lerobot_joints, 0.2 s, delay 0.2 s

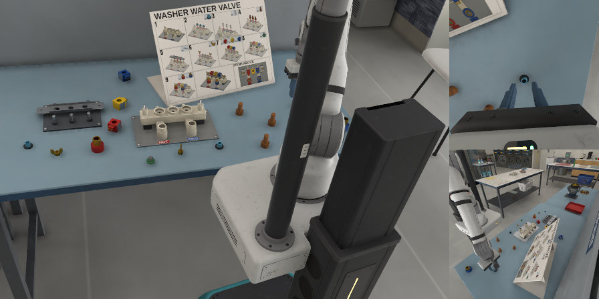R joints 29 31 118 1 31 -22, 466 -224 55, 1 0 -100, -13 -99 0, 32. Torso joints 526. Base. Camera -607 564 893, 68 -34 -65, -38 -92 9
{"j1.pos": 29.0, "j2.pos": 31.5, "j3.pos": 117.8, "j4.pos": 0.6, "j5.pos": 30.5, "j6.pos": -22.0, "grip.pos": 29, "t1.pos": 525.8, "forward.pos": 0.0, "left.pos": 0.0, "turn_left.pos": 0.0}

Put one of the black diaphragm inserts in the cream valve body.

{"j1.pos": 29.0, "j2.pos": 33.1, "j3.pos": 117.6, "j4.pos": 0.6, "j5.pos": 29.1, "j6.pos": -22.1, "grip.pos": 29, "t1.pos": 525.8, "forward.pos": -0.2, "left.pos": 0.0, "turn_left.pos": 0.0}
